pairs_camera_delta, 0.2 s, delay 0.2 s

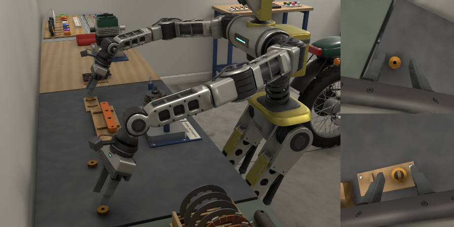R -349 -104 1638, -47 85 24, -28 -40 88, 52. L -175 202 958, -44 88 16, -45 -37 81, 48. Base. Camera 648, -1 -91 -42

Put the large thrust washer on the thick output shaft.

R: position x=-1 y=+29 z=+13 rotation rx=+0.0 ry=+0.0 rz=+0.1 | L: position x=+0 y=+0 z=+0
